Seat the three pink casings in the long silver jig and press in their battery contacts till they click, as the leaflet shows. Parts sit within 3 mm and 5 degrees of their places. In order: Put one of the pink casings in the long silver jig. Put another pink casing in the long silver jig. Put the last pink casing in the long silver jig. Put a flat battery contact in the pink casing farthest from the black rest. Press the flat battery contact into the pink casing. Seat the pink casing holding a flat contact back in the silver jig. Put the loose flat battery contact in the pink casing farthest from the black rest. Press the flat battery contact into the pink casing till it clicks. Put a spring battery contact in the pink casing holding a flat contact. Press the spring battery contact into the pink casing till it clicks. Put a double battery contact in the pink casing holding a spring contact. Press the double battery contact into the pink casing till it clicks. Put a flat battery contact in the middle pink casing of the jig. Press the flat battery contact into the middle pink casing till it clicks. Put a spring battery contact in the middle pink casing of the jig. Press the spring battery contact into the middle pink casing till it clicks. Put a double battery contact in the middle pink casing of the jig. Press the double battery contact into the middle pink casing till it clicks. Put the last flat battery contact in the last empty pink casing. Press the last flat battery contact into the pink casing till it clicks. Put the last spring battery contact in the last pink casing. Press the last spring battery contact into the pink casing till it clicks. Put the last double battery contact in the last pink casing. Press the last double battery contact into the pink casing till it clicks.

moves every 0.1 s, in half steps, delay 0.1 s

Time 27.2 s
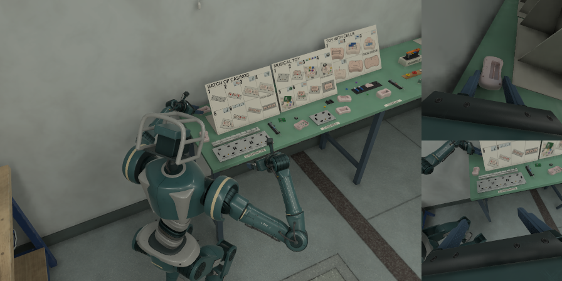C543 R541792530475567570591493540110e567809441 L467849695572555542551500414050e394823604

L500478500500500500504
L498456497
L490444473500502500500
L481446446
L469464423500502500500e417520472
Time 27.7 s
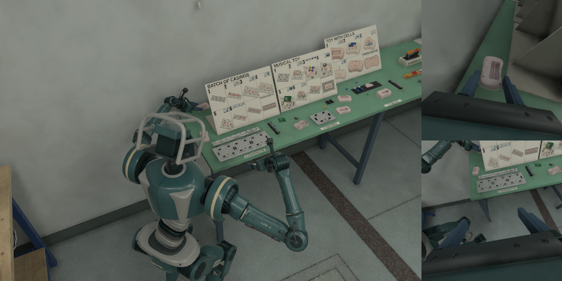C543 R541792530475567570591493540110e567809442 L464838689572556542550500414050e386822603

L465480406500504500500
L468488400
L473490397499506498500
L487492395
L503494395498504501500
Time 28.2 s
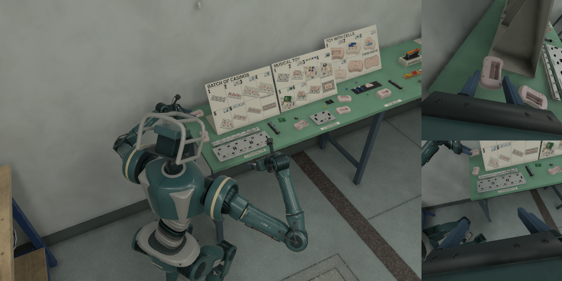C543 R540792530475567570591493540110e567809441 L456834662573555540548500412050e362824592

L520498396498506501500
L532500400
L540502402500504500500
L546502403500504500500
L553502408500504500500
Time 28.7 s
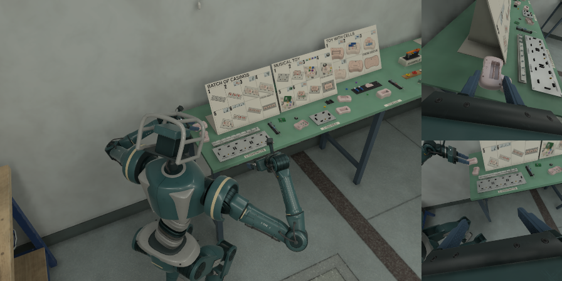C543 R541792530475567570591493540110e567809441 L465834634574555537545500411050e357825588

L560504411500504500500
L567504418500504500500
L573504424500504500500
L582504430500504500500
L585504435500504500500
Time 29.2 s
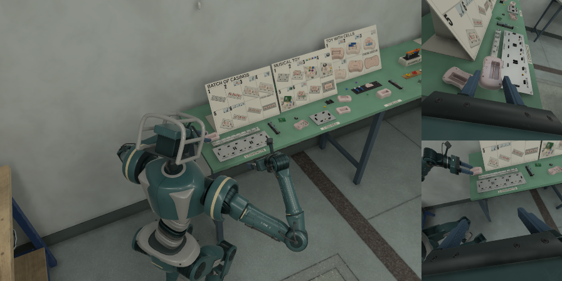C543 R540792530475567570591493540110e567809441 L481834614575555535542501409050e369835590

L581508440
L570514447500502500500
L545524467
L519530486499502498500
L504522495
